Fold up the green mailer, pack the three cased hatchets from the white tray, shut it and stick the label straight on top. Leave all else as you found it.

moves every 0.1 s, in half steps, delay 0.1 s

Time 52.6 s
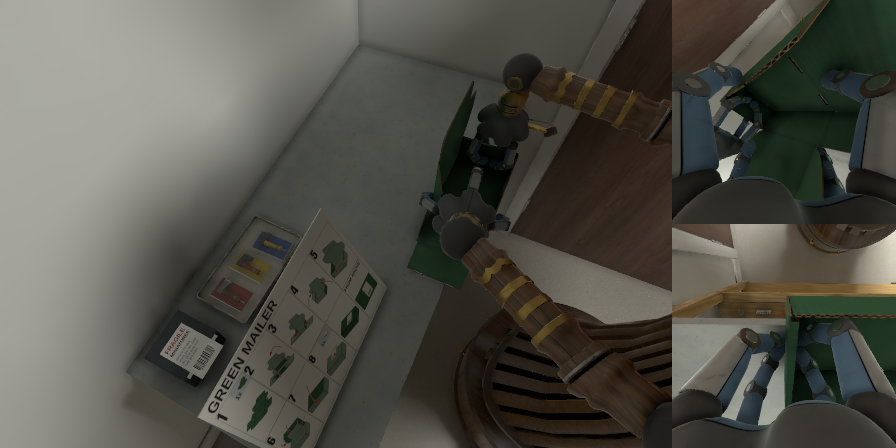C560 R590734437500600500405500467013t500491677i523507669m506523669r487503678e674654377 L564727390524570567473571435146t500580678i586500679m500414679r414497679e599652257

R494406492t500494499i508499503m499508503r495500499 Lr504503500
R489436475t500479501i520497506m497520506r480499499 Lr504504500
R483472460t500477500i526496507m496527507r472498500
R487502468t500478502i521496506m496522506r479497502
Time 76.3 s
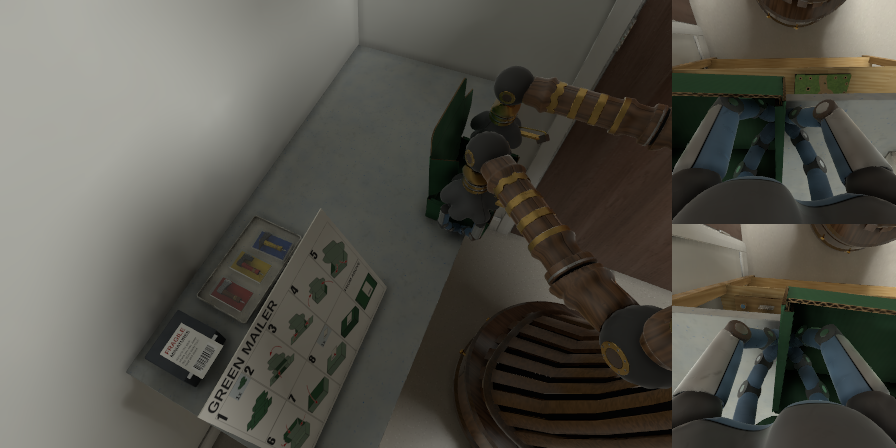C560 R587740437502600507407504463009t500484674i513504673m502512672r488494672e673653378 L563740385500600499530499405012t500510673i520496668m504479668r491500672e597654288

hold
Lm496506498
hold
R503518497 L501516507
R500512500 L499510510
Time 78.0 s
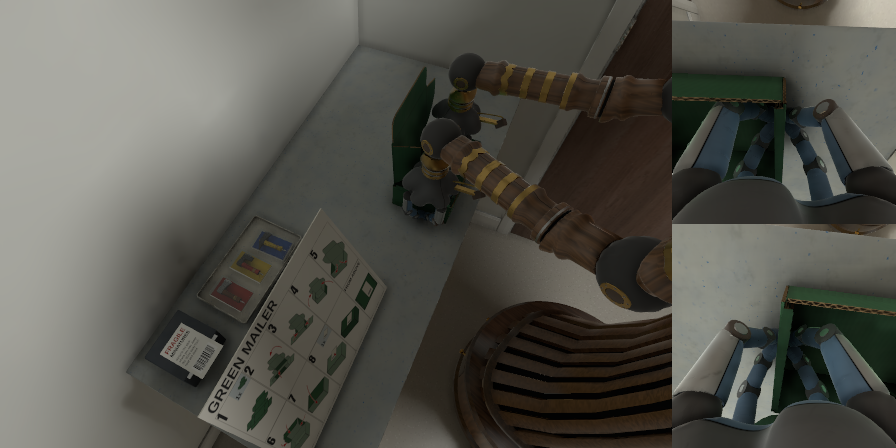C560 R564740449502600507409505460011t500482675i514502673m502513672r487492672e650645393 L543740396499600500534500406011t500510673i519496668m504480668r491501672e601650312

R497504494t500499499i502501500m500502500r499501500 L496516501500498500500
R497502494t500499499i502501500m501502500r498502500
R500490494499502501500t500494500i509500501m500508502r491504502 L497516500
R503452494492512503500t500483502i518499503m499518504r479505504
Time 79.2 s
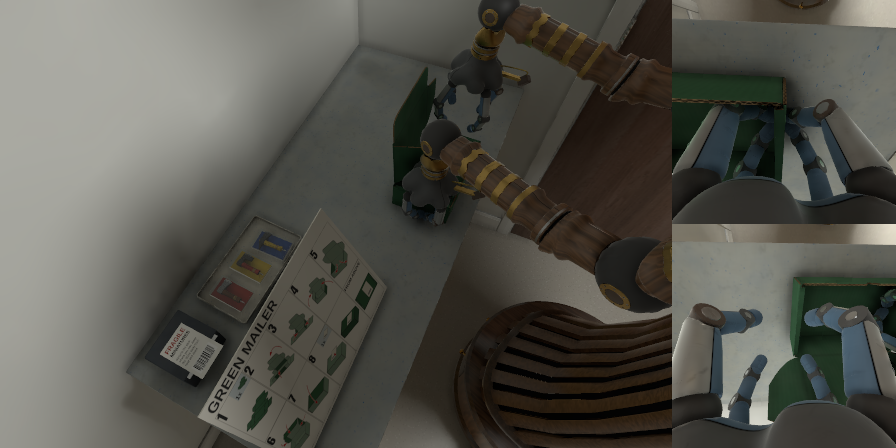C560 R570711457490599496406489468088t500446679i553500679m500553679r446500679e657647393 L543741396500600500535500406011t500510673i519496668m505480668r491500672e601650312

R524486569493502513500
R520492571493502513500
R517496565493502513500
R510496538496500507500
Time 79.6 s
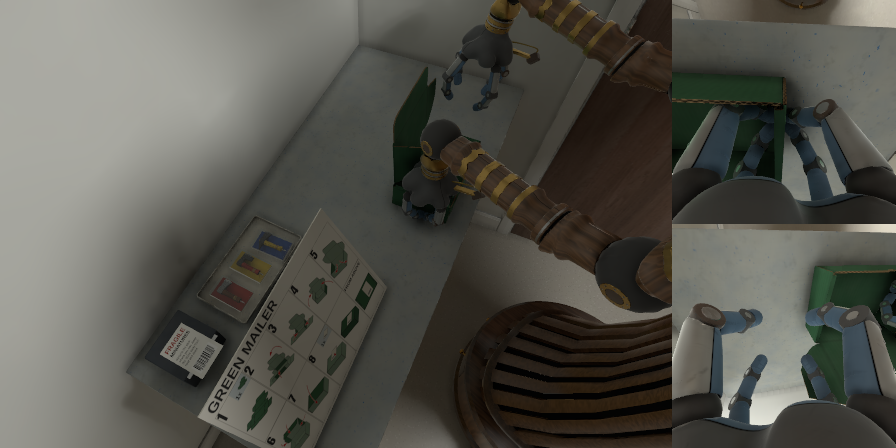C560 R575708473480597490407478471088t500446679i554500679m500554679r446500679e657646400 L543741396500600500535500406011t500510673i519496668m505480668r491500672e601650312

R504498510
hold
hold
hold
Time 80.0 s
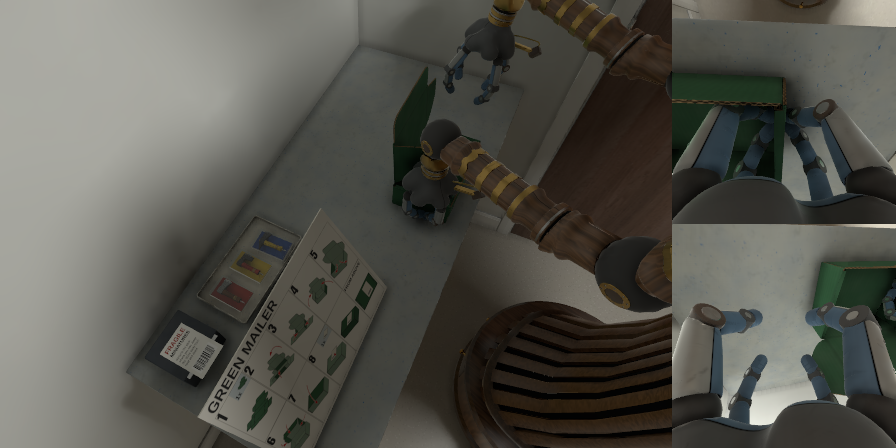C560 R576708476478597488408476471088t500446679i554500679m500554679r446500679e657645403 L543741396500600500535500406011t500510673i519495668m505480668r491500672e601650312

hold
R501500499
hold
R501498499
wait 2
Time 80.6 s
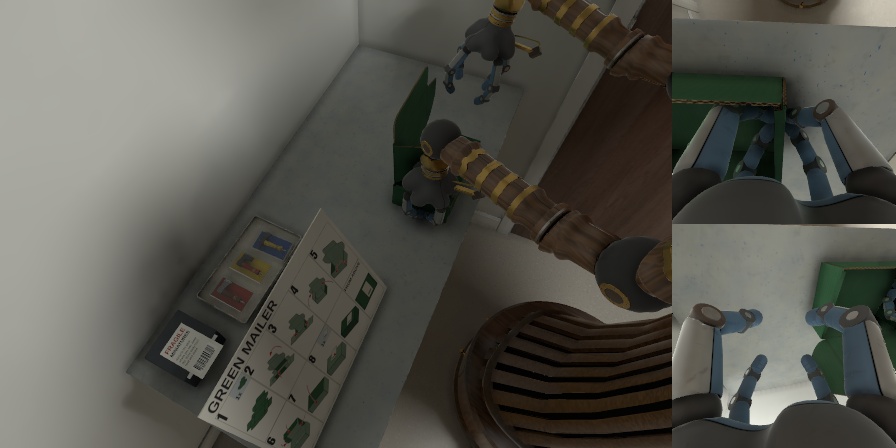C560 R576708476478597488407476471088t500446679i554500679m500554679r446500679e657645403 L543741396500600500535500406011t500510673i519495668m505480668r491500672e601650312

R494500503 L499514499
R465504521 L499518499
R432508540499500501500 L499520499
R421508537
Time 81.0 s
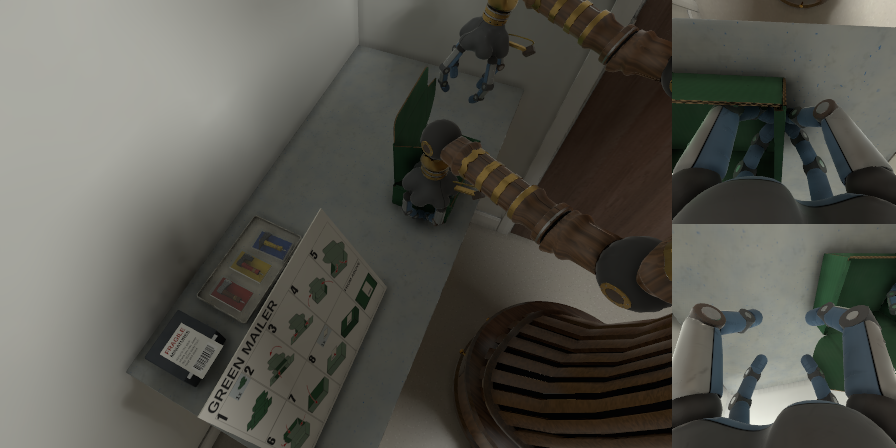C560 R571709479478597488408476471088t500446679i554500679m500554679r446500679e654643405 L543741396499600500535500406011t500510673i519495668m505480668r491500672e601650312

R428508519499500501500 L499520499
R455506483499500501500
R484504451497500503500
R524502439496498501500
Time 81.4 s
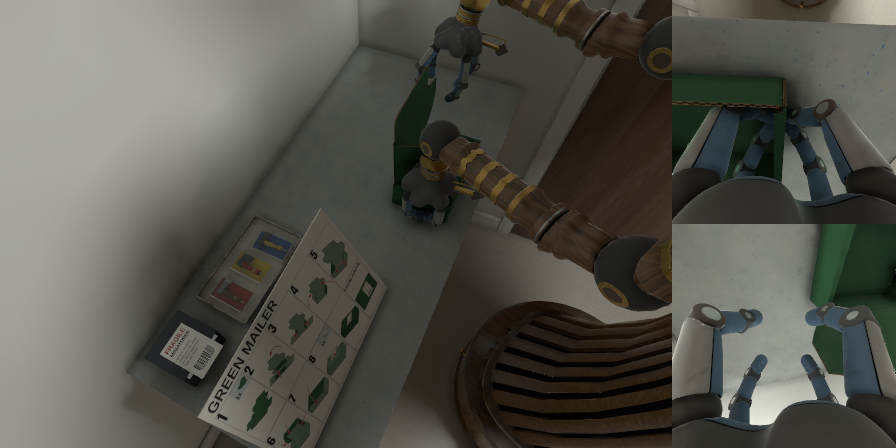C560 R558711480478596486408475471088t500446679i554500679m500554679r446500679e644635414 L542742397500600500535500406010t500510673i519495668m506480667r491500672e601650312

R552498447494498500500
R559498452493500501500
R549500447492500503500 L500514497497500500500
R526502436492500509500 L497514494
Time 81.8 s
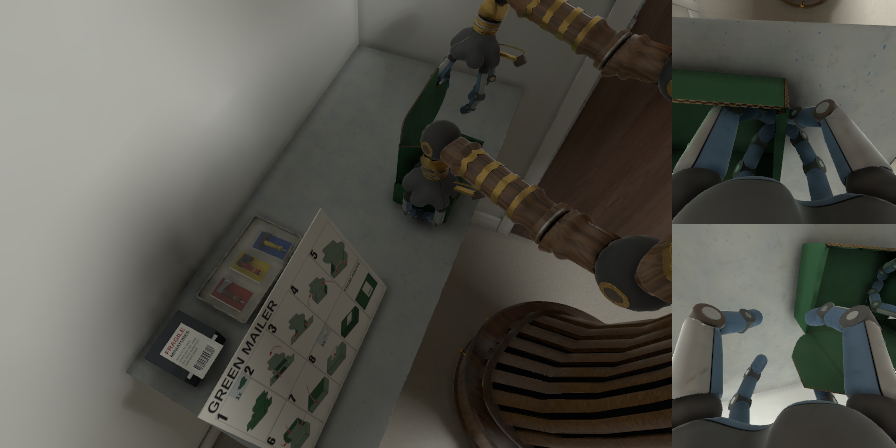C560 R568710468477596482408472472089t500446679i554500679m498554679r446500679e653643404 L543742397500600500534500406010t500510673i519495668m506480668r492499672e601650312

R502504429496502513500
R477508432503506520500m505499500
R459510439509508525500m506499500
R446514455511508528500m507499500 Lr522502484
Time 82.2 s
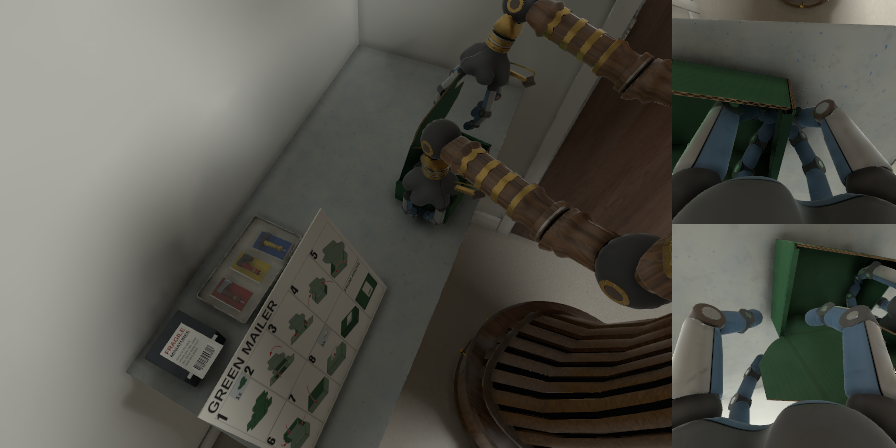C560 R566711455465592483411461475089t500446679i554500679m497554679r446500679e662649393 L543742397500600500534500406010t500509672i519495668m508479668r492498671e601650313

R439518471516508530500
R438520486521510527500
R443520495521510521500
R462514496516506513500m498500500
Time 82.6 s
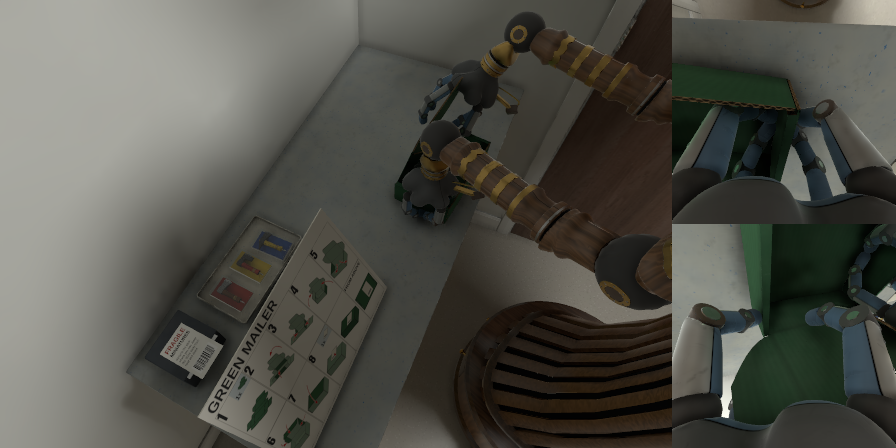C560 R552715451445584498419446476089t500445679i554500679m503554679r446500679e669652384 L543742397500600500534500406010t500509672i519494668m507479668r492498671e601650313

R489508494506500503500m497500500
R521506498491494489500t500502500m497500500
R548506508477488478500m498500500
R562502517467486473500
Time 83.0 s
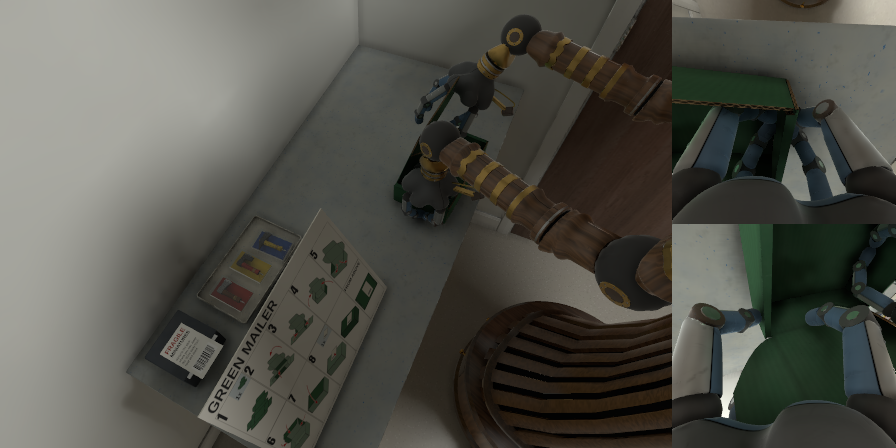C560 R554716451449586492418449476089t500446679i554500679m500554679r446500679e667651385 L543742397500600501534500406010t500509672i519494668m508479668r492498671e601650313

R564500518465484476500m499500500
R558510515462484482500
R550522515459484490500
R541526512460486495500
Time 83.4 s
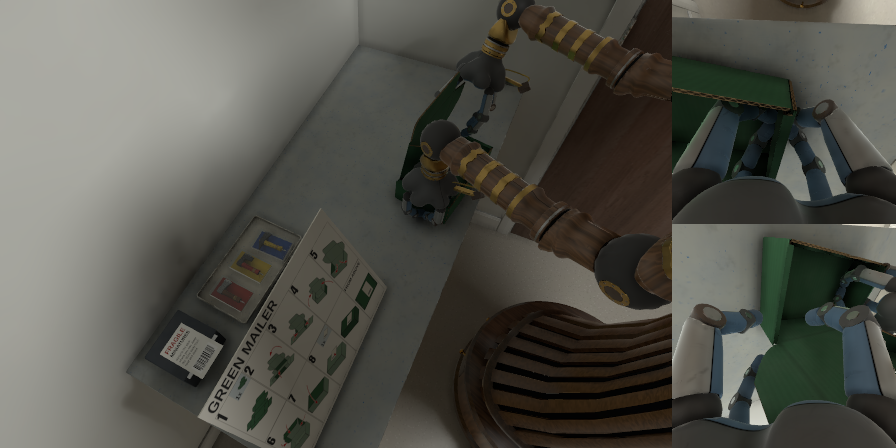C560 R567718454465586463413455480091t500447679i554500679m498557679r446500679e659647398 L543742397500600500534500406010t500509672i519495668m509479668r492497671e601650313

R537524511463488497500m502495500
R531526505472490497500m503494500 Lm490507497
R517532500486494497500m503493499 Lt500484491i489505495m490510496r525503483
R503538494m504492499
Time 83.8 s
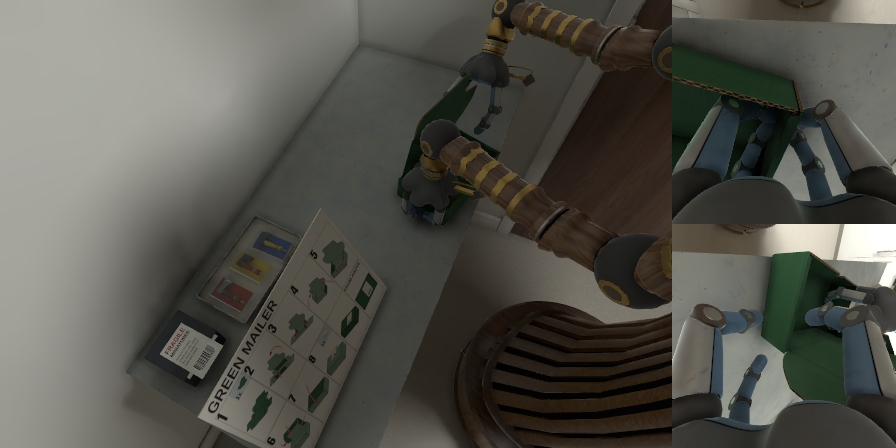C560 R574723456469574440414452485092t500447679i554500679m498558680r446500679e651638414 L543742397500600500534500406010t500508672i519495668m510479668r493497671e601650313

R499540490m504492498
R499532490m504492499 Lt500483490i487505494m489512495r526504482
R501520493m504493499
Ri497496500m504492499
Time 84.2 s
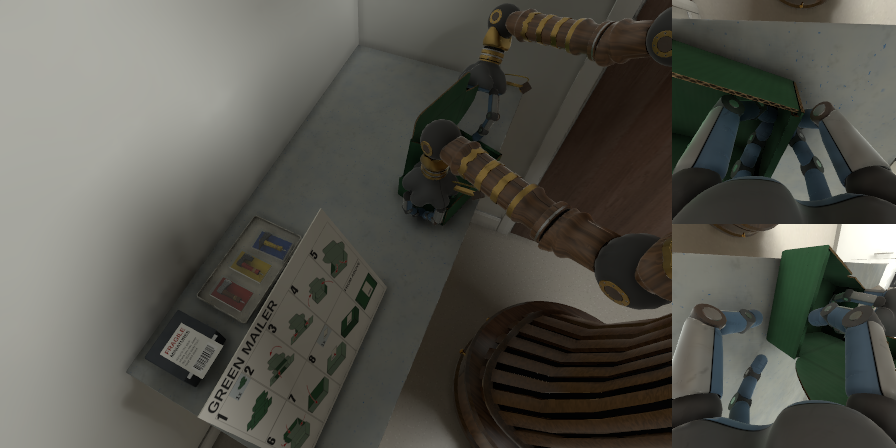C560 R574730455470573438414452486089t500447679i557503679m499555679r446500679e648634420 L543742397500600500534500406009t500507674i519495669m511478669r494495673e601650313

Ri495495500
Rm504492499
R503500497507498499500i494494500 L496512493
R507482510517502497500i493494500 L496510493
R513464521524504496500i492493499 L496506493
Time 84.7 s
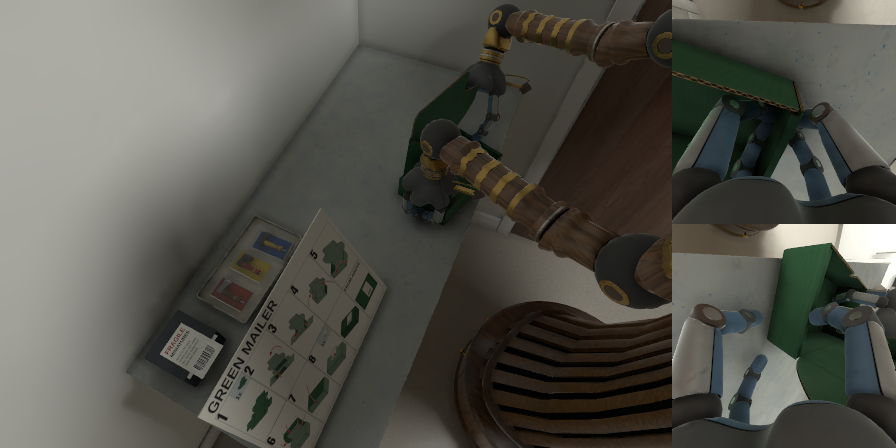C560 R574729456470574440413453485088t500447679i558503680m500554679r446500679e649634419 L543742397500600500534500406009t500507674i520495669m511478669r494495673e601650313

R514448528528504497500i491492498m503494498
R509442534531504497500i496498499m502497499 Lt500482488i485505492m489515493r528505480
R495444534537506494500i502503500m499502500
R479446535540506494500i503504500m497505501
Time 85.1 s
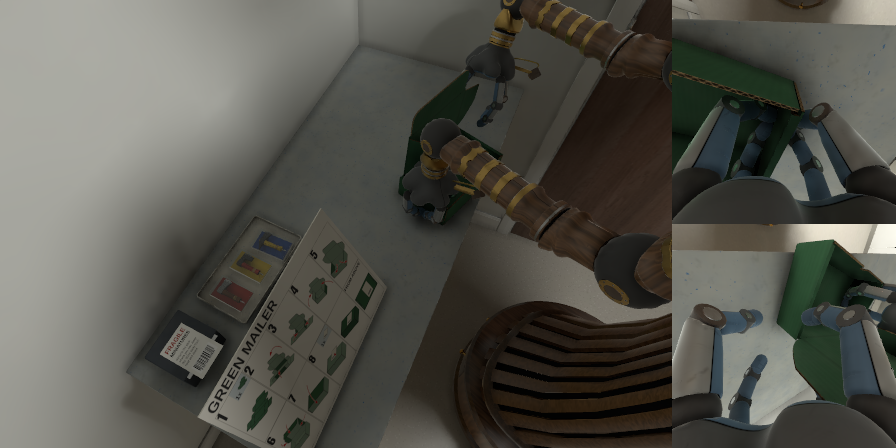C560 R577719464470586459411460479082t500447679i550496679m503548678r446500679e656642408 L543741397500600500534500406009t500507674i520495670m511478670r494495673e601650313

R472452534538506496500m497506501
R468460530534504497500i502501500
R461474526521502498500 Li484505491r528505478
R453488524511502500500
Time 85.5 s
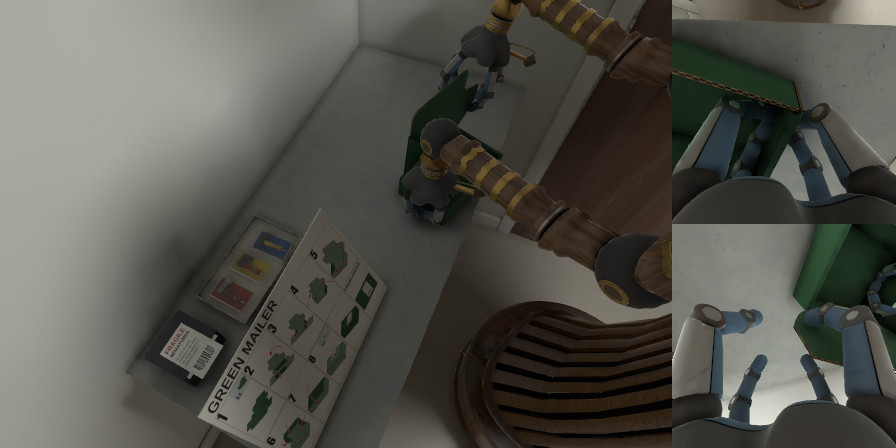C560 R571710472472595484409469473087t500447679i554500679m500553679r446500679e658645403 L543741397500600500534500406009t500507675i520495670m511478670r494495674e601650313

R452494523507502501500
R452496520506502503500
R452496517i498501500 Lr529505478
R452496514503500503500
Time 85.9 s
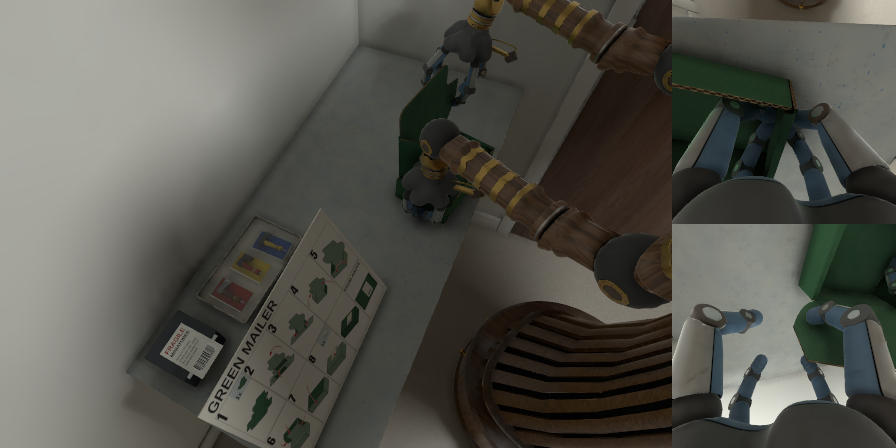C560 R560709477472595489409469472087t500447679i556499679m500553679r446500679e651641407 L543741397500600500534500406009t500507675i519494670m509478670r493495674e601650313

R449496512503500503500i497501500 Lt500481487i485507491
R455498509i496501499
R494504503499500496500i495502499 Lm493515492
R540512497494498486500
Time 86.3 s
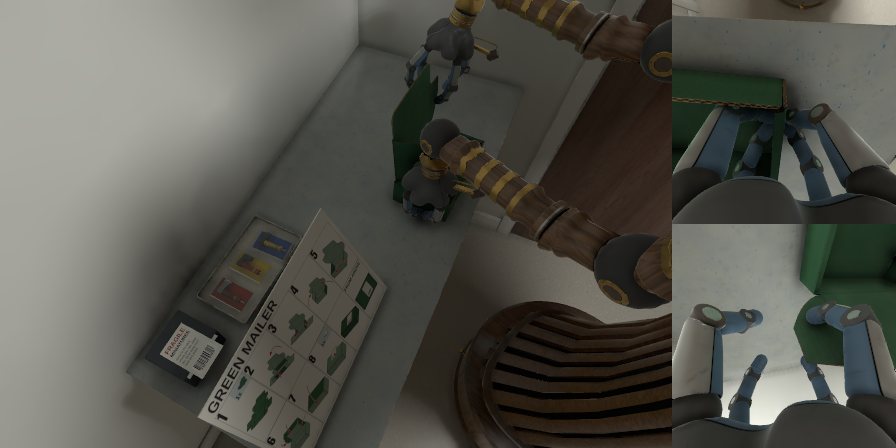C560 R550709480471595489409469472087t500447679i556499679m500554679r446500679e644636412 L543741397500600500535500406009t500507675i519493670m508479670r493496674e601650313

R541510496494498489500i496501499 Lm494514492
R516504496i500499500
R504500496i502499500 Li485509491
Lm495514492
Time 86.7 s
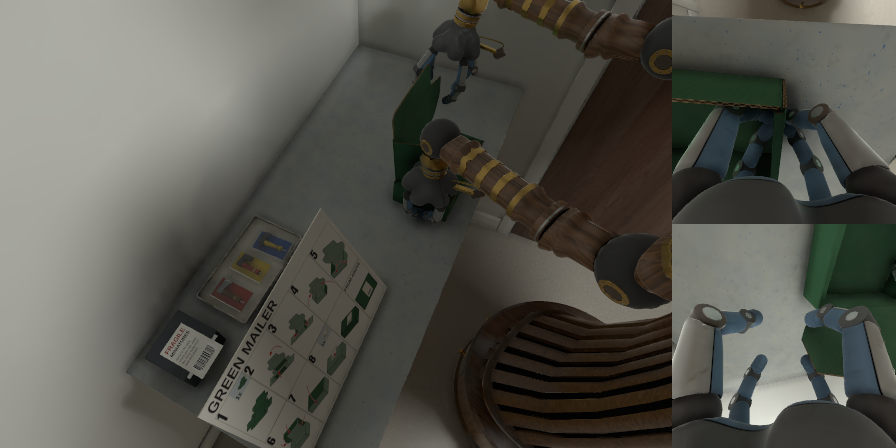C560 R557711480477596486408474472087t500447679i552500678m500554679r446500679e645636413 L543741397500600500535500406009t500507675i519493670m508479670r493496674e601650313

L497506492t500485489i487504493m496512494r524503483
L494502494499508501500t500494496i495503498m498505498r510501494
L490496499499516501500t500501500i501500500m500499500r500500501
L490492501499512501500t500501500r499500500
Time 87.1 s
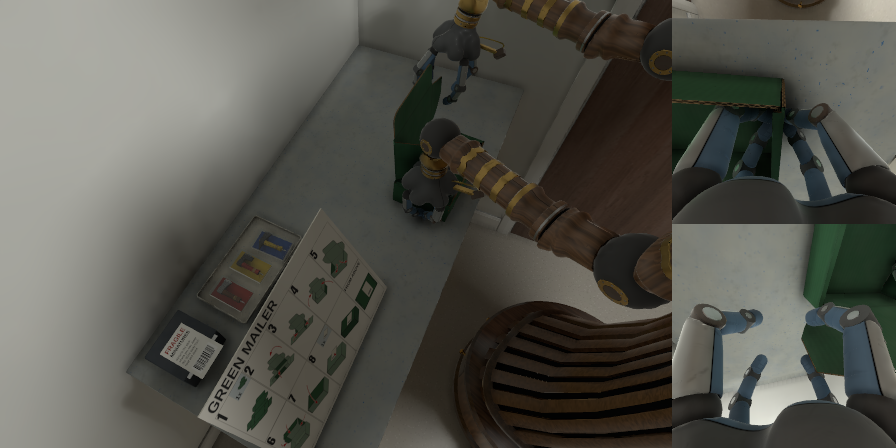C560 R557711480477596486408474472087t500447679i554500678m500554679r446500679e645636413 L542741397500600499529499404012t500509676i520492671m508478671r492497675e601650313

L494490506497504503500t500501499i502501499m500499499r499500499
L499488507496502501500t500501499i502501500m500499500r499500499
L500488506496500501500t500505500i507502502m499494501r494500500
L499488507496500504500t500519502i520504506m496480505r480502502
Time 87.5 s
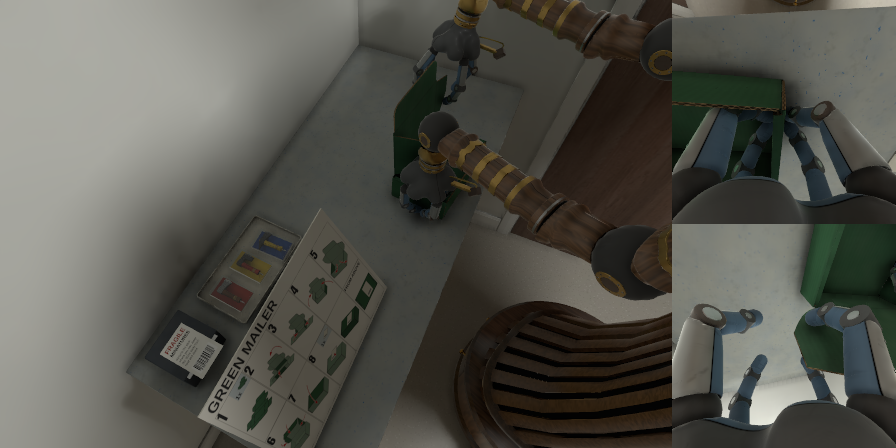C560 R557711480477596486408474472087t500447679i554500678m500554679r446500679e645636413 L541739399499600497527497404018t500512676i523492671m508475671r489497675e601649317

L500490508496500504500t500524502i530505507m495468507r474502503
L501494507496500501500t500520502i532506506m494466506r478503503
L503498506496500501500t500511501i527507504m493472504
L504498504497500503500i522508503m493482502
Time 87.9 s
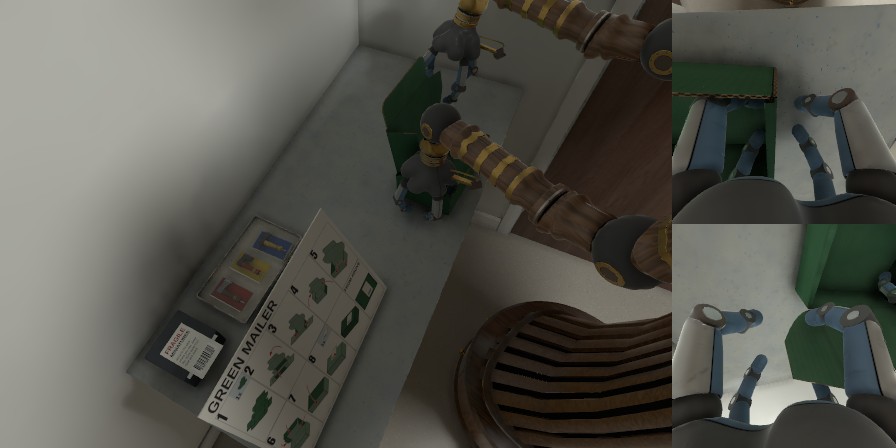C560 R557711480477596486408474472087t500447679i554500678m500554679r446500679e645636413 L541738401497600494527495404073t500536678i549496677m503443678r465499678e601648319

L504498504497500503500i517507502m494490500
L504500504494500503500t500501500i511505502m496497500r499500500
L504500504494500503500i506503501m498502500
L504502504494500503500i501502501m500505500
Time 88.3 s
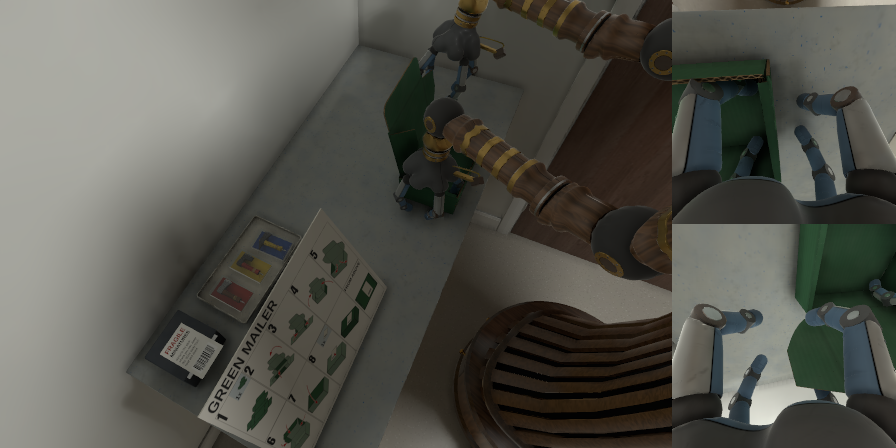C560 R557711480477596486408474472087t500447679i554500678m500554679r446500679e645636413 L542738402495599490527492404087t500538679i564503679m497432679r462500678e602647323

L503502506494500503500i498501501m501507500
L503512503i495500501m501508500
L503522497499500501500i494499500m502509500
L501532493i493497500m503508500
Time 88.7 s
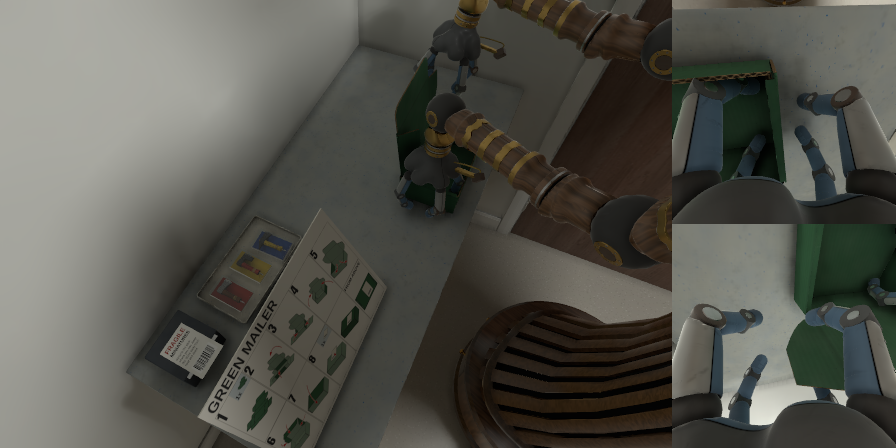C560 R557711480477596486408474472087t500447679i554500678m500554679r446500679e645636413 L542738404494599488528490404080t500539679i562506679m495439679r462500678e602645326

R500500497 L499540490i492497500m504508500
R514500489 L499540487i492491501m505508500
R532498479497502500500 Li491488502m509507501
R541498473497504500500 Li490492502m511507501
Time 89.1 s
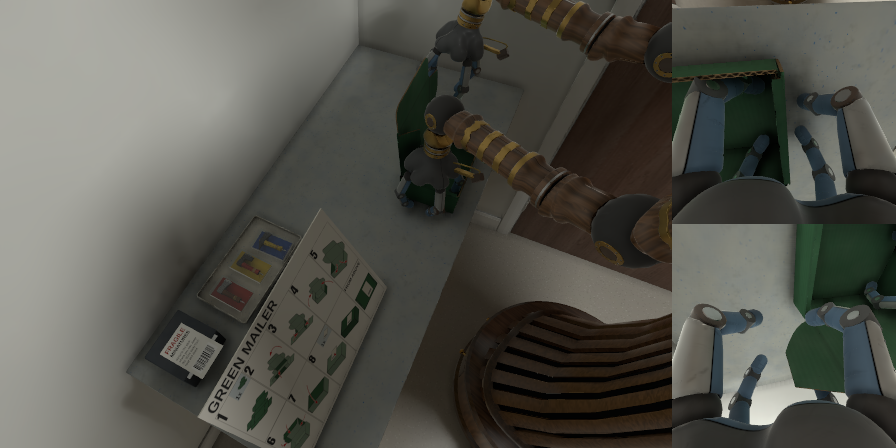C560 R559711478477596486408474472087t500447679i554500678m500554679r446500679e646637412 L543739406495599491527493404076t500539679i558511678m491443677r462500678e601645327

R542498471496504499500 Li490491502m513507502
R542498469496504499500 L496536482i489489502m513505502
R541498467494502500500 Li489488502m510502502
R535498456493500501500m504498500 Li488486502m511500502
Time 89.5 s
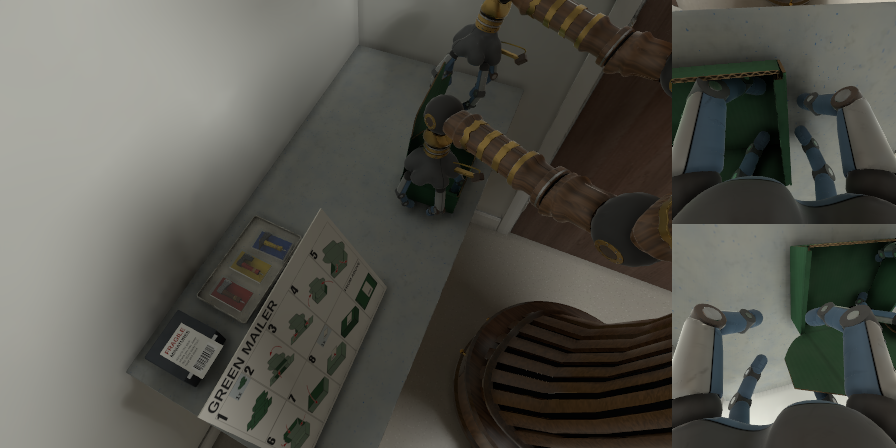C560 R569711472476596484407473476090t500447679i554500678m496556679r446500679e654643406 L543739406496600491527492404069t500539679i557511678m497450677r462500678e601645327

R525500443493500504500m506496500 Li488484502m510498503
R507500433496500510500m507496500 Li488483501m509496503
R484500431499502516500 Li488481501m508495503
R463508432506502520500m514501500 Li489480501m508494503
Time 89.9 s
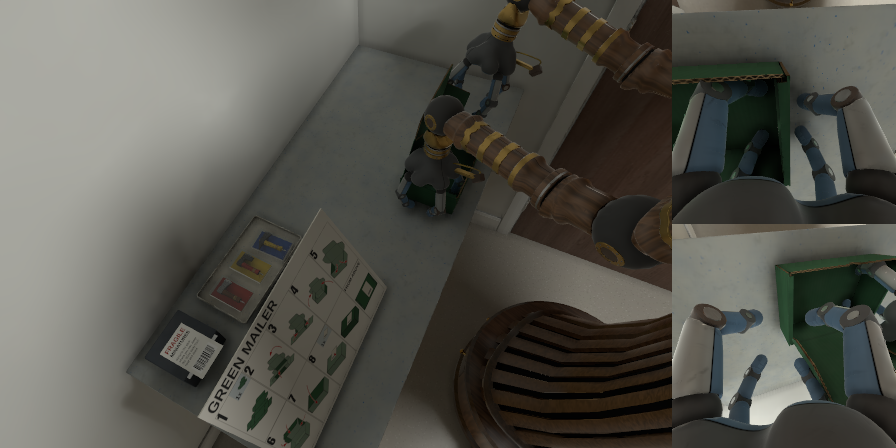C560 R573710461468593483408465483082t500447679i554500678m484548677r446500679e663649394 L543739405496600492527494404068t500539679i550508678m501451677r462500678e601646325

R446518435513500524500m519505501 Li492479501m507493503
R435526444520500522500m522509502 Li497478501m505492504
R432522472523504522500m514510502 Li503483501m504491504
R439518493521506521500m509507501 Li508486502m502489505
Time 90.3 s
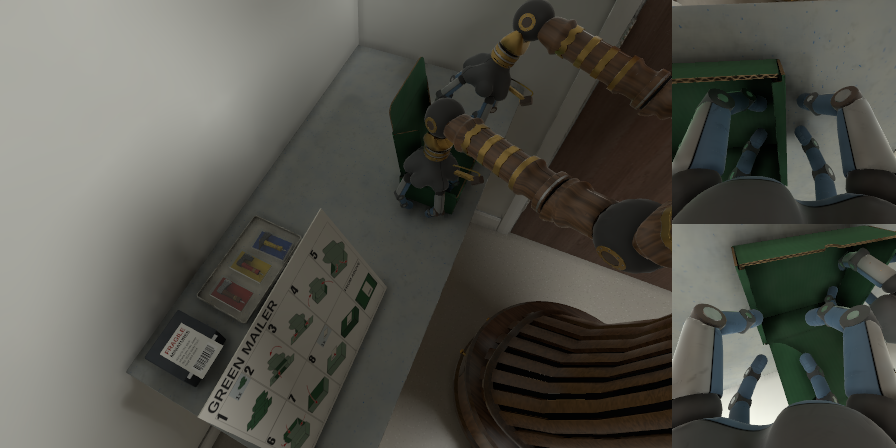C560 R562713452453588492414452482085t500447679i554500678m504551678r446500679e669652386 L542740405494600493527495404068t500539679i539492676m505451677r462500678e601646325

R446518503521506518500m505505501 Li511488503m502488505
R463510506516504513500m498502500 Li513491503m501487505
R487504501504500504500m492499500 Li516495504m500486506
R520500503487494490500m496498500 Li519497504m499485506
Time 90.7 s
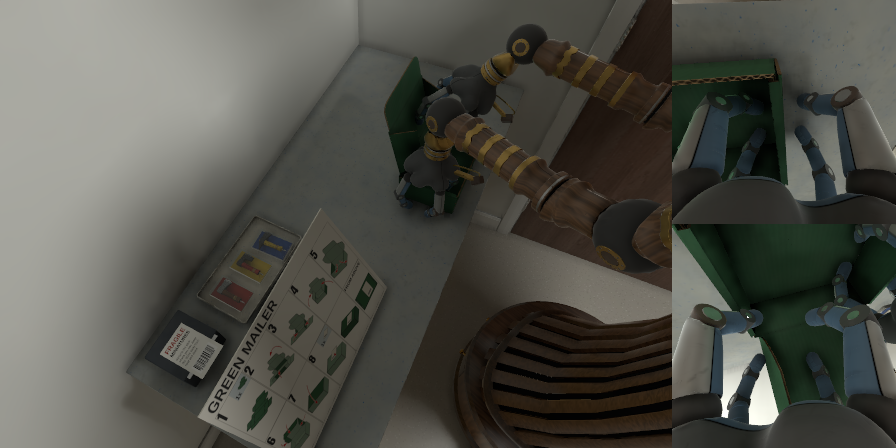C560 R553716452443582504419445480090t500447679i554500678m509556679r446497679e671652382 L542740405493599492527494404068t500539679i540487676m505451677r462500678e601646325

R550498510473488479500m495498500r500504500 Li521499505m498484506
R564498515463484475500m495499500 Li523501505m497482506
R568500519460482475500t500497501r501500500 Li525503505m497481506
R561512515457482483500t500494501m498500500r500499500 Li526504506m496480506
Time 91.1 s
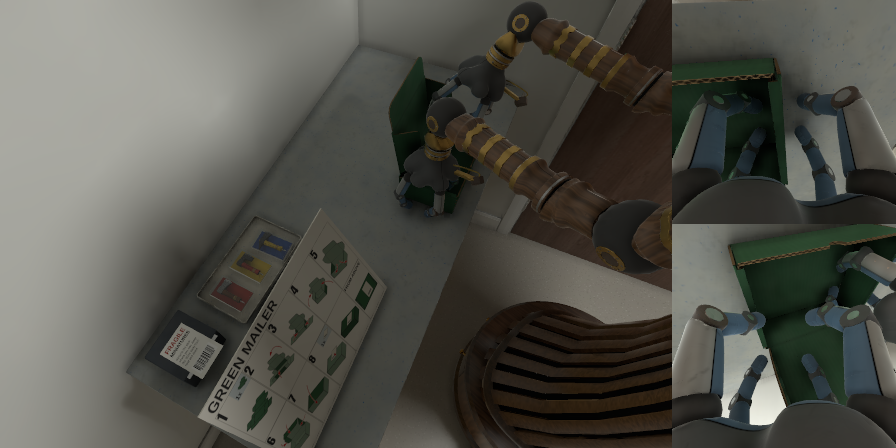C560 R564716453456588482413453483084t500450678i554500678m501554679r446501679e667651389 L542740405493599492527495404068t500539679i543487676m506451677r462500678e601646325

R551522514455482492500t500494501 Li527506506m495478506
R542526511458484497500t500499500 Li527507506m494477506
R538526513460486497500 Li528509506m493475506
R527518507470490499500 Li528510506m492474506
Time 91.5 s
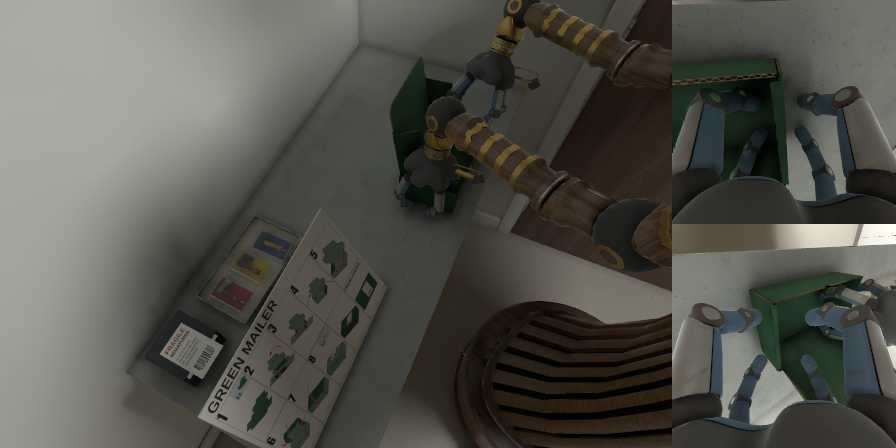C560 R576721455466577447413453488089t500446679i554500678m500554679r446500679e657642409 L542739405494599492527494404067t500539679i548489676m504452677r462500678e601646326

R511504503486496500500 Li528511506m492473506
Li527511506m491471505
Li527511506m491470505
Li525512505m491470504
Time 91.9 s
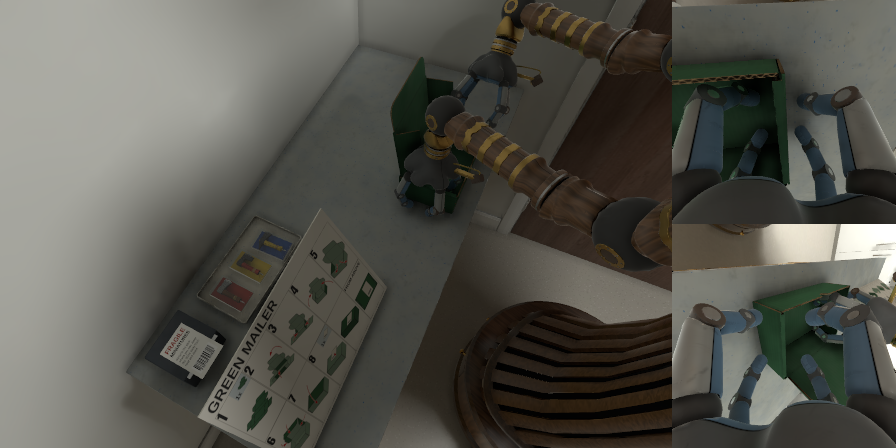C560 R578722456466574441413452489089t500446679i554500678m500554679r446500679e655640413 L543739406494600492527494404069t500539679i553494678m501450678r462500678e601646326

Li524512505m493472504
R497502500 Li522513504m494474503
Li520513504
R497500500 Li518512504m497479503
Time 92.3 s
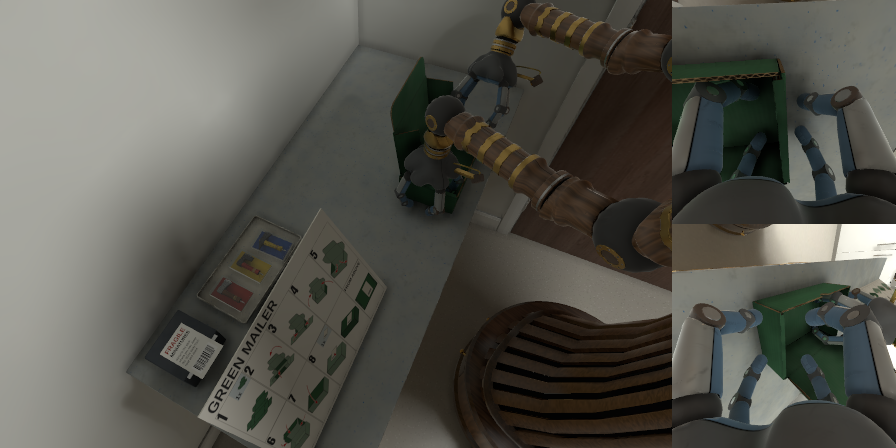C560 R578722456467574441413452489089t500446679i554500678m500554679r446500679e655640413 L543739406495600493527495404078t500539679i558500679m497441680r462500678e601646326

Li515510504m498481503
Li513508503m499484502
Li510505503m500487502
Li508505503m501490502
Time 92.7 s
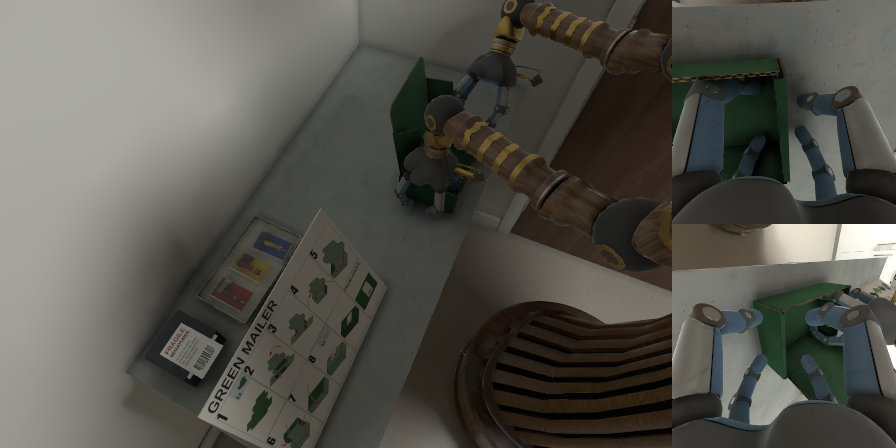C560 R578722456467574441413452489089t500446679i554500678m500554679r446500679e655640413 L543739406495600493527495404083t500539679i562506680m495436681r462500678e601646326

L498542479i505504503m502493502
Li502499503m503495501
Li500497503m504497501
Li498495503m504499501
